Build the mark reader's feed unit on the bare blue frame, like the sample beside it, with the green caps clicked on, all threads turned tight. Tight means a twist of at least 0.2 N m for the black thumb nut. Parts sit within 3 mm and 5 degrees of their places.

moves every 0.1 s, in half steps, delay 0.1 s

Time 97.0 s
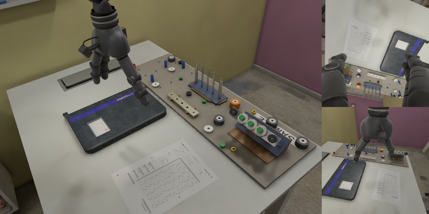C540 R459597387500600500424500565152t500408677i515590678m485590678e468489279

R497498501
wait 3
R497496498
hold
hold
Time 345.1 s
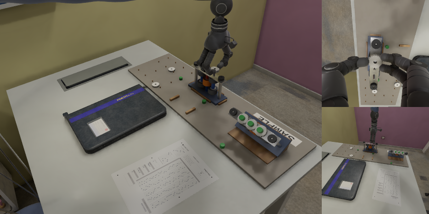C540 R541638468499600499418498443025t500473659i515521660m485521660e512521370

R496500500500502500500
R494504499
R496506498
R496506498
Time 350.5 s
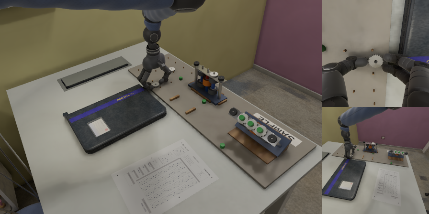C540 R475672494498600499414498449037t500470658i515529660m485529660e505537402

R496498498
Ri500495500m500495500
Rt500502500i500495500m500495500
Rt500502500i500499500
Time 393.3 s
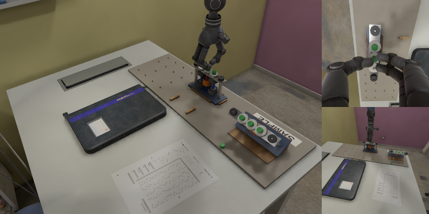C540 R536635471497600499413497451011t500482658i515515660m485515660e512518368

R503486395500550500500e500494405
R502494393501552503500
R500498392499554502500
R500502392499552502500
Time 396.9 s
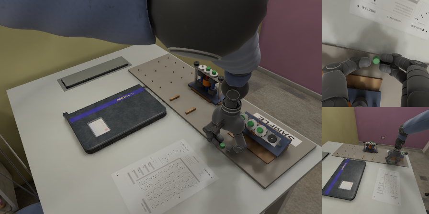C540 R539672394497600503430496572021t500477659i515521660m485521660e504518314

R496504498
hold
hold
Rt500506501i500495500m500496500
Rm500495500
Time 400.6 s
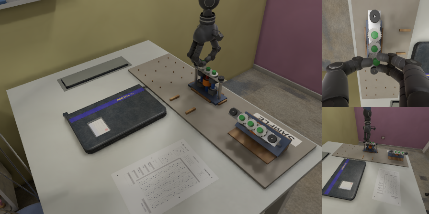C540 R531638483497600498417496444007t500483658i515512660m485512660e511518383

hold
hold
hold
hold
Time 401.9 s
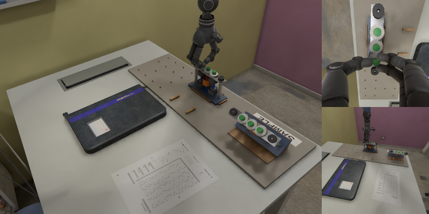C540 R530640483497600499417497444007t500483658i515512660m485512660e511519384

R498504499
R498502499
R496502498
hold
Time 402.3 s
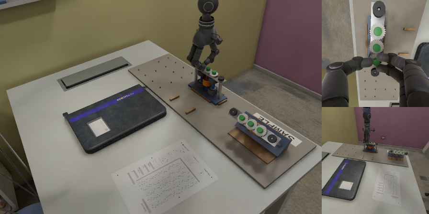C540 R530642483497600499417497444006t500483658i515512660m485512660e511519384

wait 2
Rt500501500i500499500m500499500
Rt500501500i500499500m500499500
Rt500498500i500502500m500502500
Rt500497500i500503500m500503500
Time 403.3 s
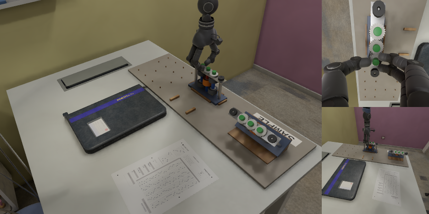C540 R530642483497600499417497444016t500478658i515517661m485517660e511519384

hold
hold
R498488499
R498476499
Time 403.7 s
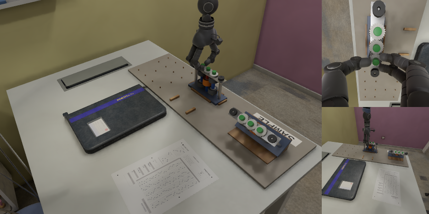C540 R530641483497600499417497444017t500479658i515519661m485519660e511519384

R495472497
R489476495
R483484490
R476492485
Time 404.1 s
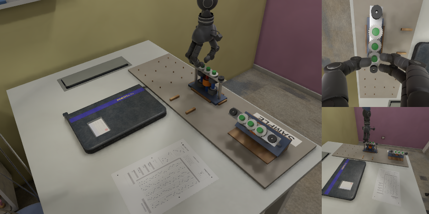C540 R529637482497600499417497444017t500479658i515519661m485519660e511518381

R478500485
R488506492
R496510498
R498512499
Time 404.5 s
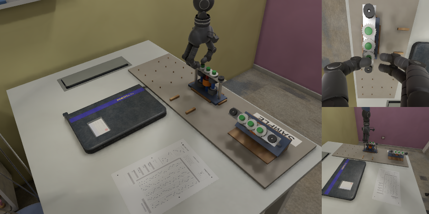C540 R526639480497600499418497444017t500479658i515519661m485519660e511518380

R497514496
R497518496
R495522496t500499503
R495524496t500499504
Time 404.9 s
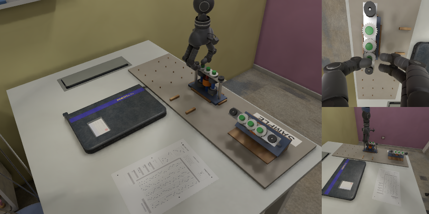C540 R527640481498600500417498444016t500481655i515519661m485519660e511519380

R494526493t500498506
hold
R493516492t500497508
R493506492t500496509e500496515
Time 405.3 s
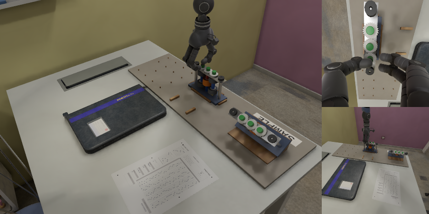C540 R527640481499600500417499444015t500482654i515519661m485519660e511519380

R493494492t500496509e501494512
R492484494t500495509
R503482499
R519486511t500496504
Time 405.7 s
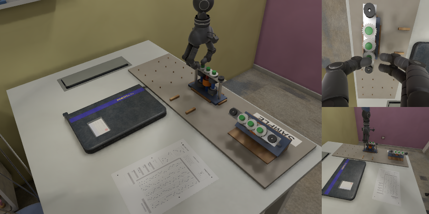C540 R527638480498600499417498444018t500478663i515519661m485519660e511518380

R521496516t500498501
R511506510t500501497
R503512504t500503495
R500516500t500503495
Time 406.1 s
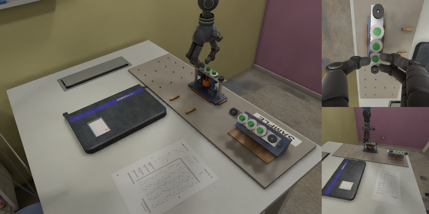C540 R531639483497600499417497444019t500478662i515519661m485519660e511518384

R496514498
hold
hold
hold
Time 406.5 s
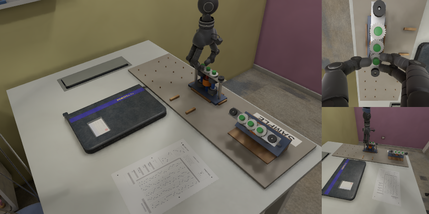C540 R530642483497600499417497444017t500480659i515519661m485519660e511519384

Rt500505500i500494500m500495500
hold
Rm500495500
Rt500499500i500494500m500495500
Ri500494500m500495500
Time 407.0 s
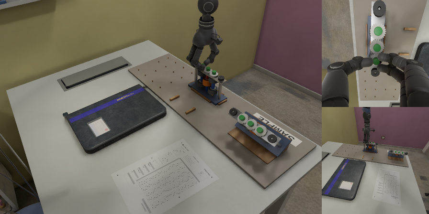C540 R531642483497600499417497444008t500483659i515514661m485514660e511519384

Ri500499499m500495500
Rt500502499i500499499m500500499
Rt500503498i500499498m500500499
R498496499t500504499i500498499m500500499
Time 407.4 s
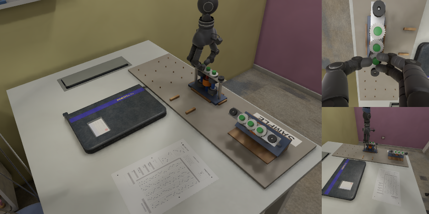C540 R530641483497600499417497444007t500482659i515512661m485512660e511519384

R498492499t500503499
R498490499m500498499
R496488498
R496488498i500498499
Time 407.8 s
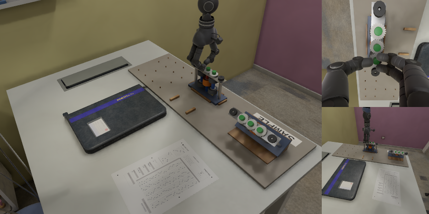C540 R531641483497600499417497444005t500484658i515511660m485512660e511519384

Ri500498499
Rm500499500
hold
Rt500501500i500499500
R497492496t500499501i500502501m500502501
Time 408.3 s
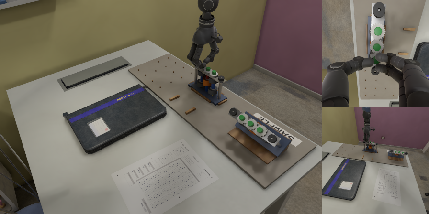C540 R530640483497600499417497444002t500485658i515509659m485510660e511519384

R497484496t500491505i500513506m500513506
R498472499t500480507i500527509m500524507
R498458499t500476507i500528508m500528508
R493442497i500521505
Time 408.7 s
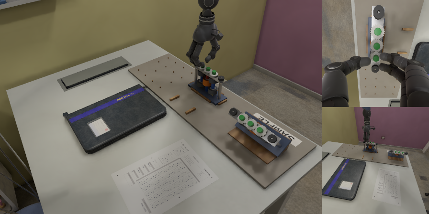C540 R531635483497600499417497444039t500469665i515530667m485530667e511517382

R486428493
R475420486
R464418479e502476481
R456426477
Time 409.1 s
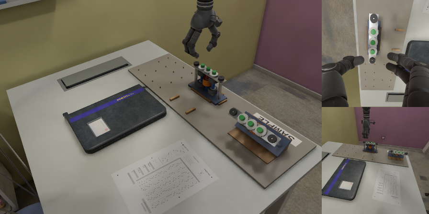C540 R526618480498600499417498444058t500459667i515540669m485540669e512512376

R454444476
R455458474497500501500e499472484
R463466480t500499501e499462488
R470474484e499470488
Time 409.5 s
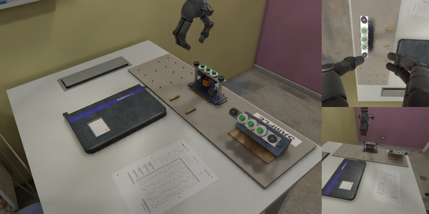C540 R518610476498600499418498443059t500459667i515540669m485540669e512507371

R480480486
R492490494
hold
hold
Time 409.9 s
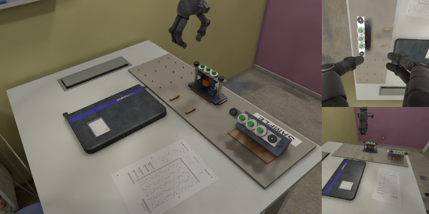C540 R515607474498600498418497444060t500458668i515540669m485540669e512505370

hold
hold
hold
hold
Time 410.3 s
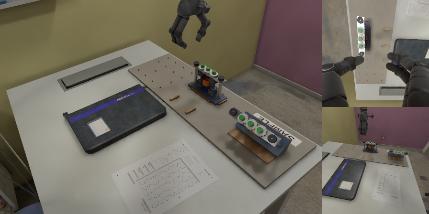C540 R515608474497600498418497444060t500458668i515540669m485540669e512505370

R496496498
hold
hold
hold
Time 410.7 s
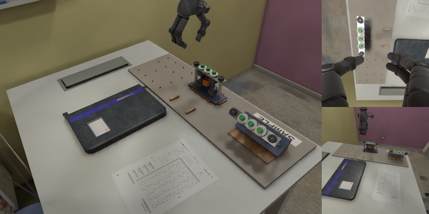C540 R515608474497600498418497444060t500458668i515540669m485540669e512505370

done
